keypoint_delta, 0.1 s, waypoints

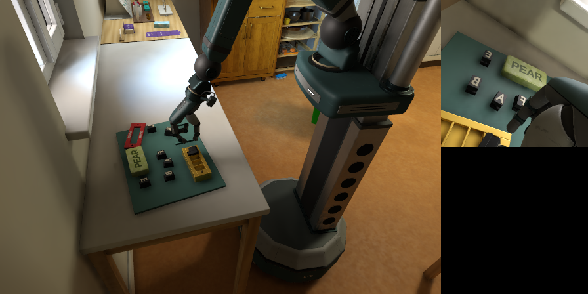R -83 588 682, 24 97 -10, -97 24 -9, 10, tips 16 28 123, 17 63 123, 6 43 73. Camera 1479, 2 67 74, 100 -3 0

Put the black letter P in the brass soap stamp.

R492504506522492492504501496t499494502i498508502m500500501
